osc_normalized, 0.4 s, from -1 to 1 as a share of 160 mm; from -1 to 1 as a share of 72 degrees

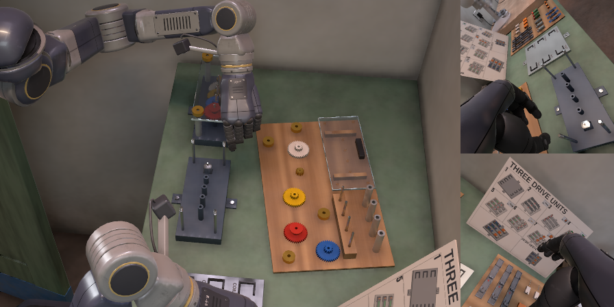R 492 -240 305, 0 0 -100, 100 0 0, 96, tips 15 -12 123, 21 106 124, 4 106 125, -13 107 122, -28 104 102. L 458 266 126, 2 -2 -100, -17 98 -3, 13, tips 15 -28 124, 15 -67 125, 7 -43 72, -10 -39 65, -22 -39 59. Base. Camera 523 -634 1166, -5 64 -77, 100 9 1

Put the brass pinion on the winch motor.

[0.000, 0.000, 0.000, 0.000, 0.000, 0.000, -1.00, 0.000, 0.000, 0.000, 0.000, 0.000, 0.000, 0.000, 0.000, 0.000, 0.000, 0.000, 0.000, 0.000, 0.000, 0.000, 0.411, 0.054, -0.103, 0.003, 0.010, 0.217, 0.73, 0.000, 0.000, 0.000, 0.000, 0.000, 0.000, 0.000, 0.000, 0.008, 0.000, -0.006, 0.007, 0.005, 0.000, 0.006, 0.000, 0.000, 0.000]
